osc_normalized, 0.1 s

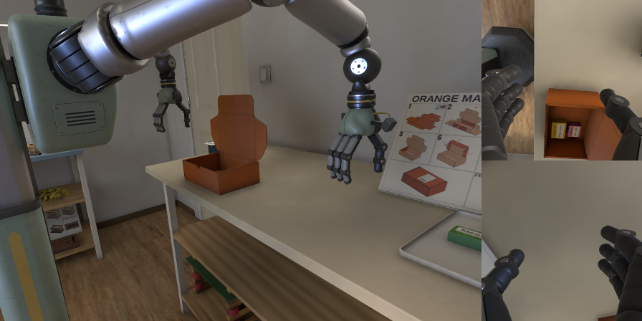R 550 -491 114, 0 0 -100, -96 28 0, 93, tips 0 -56 145, 23 54 147, 0 54 147, -23 54 146. L 430 234 192, 1 0 -100, 100 0 1, 95, tips 0 57 145, 23 -56 146, 0 -56 147, -23 -56 147. Base. Camera -70 -861 326, 58 78 -24, 79 -61 -7

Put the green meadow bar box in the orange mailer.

[0.049, -0.131, -0.007, -0.005, 0.003, 0.108, -0.48, 0.000, 0.000, 0.000, 0.000, 0.000, 0.000, 0.000, 0.000, 0.000, 0.000, 0.000, 0.000, 0.000, 0.000, 0.000, 0.000, 0.000, 0.000, -0.52, 0.000, 0.000, 0.000, 0.000, 0.000, 0.000, 0.000, 0.000, 0.000, 0.000, 0.000, 0.000, 0.000, 0.000, 0.000]
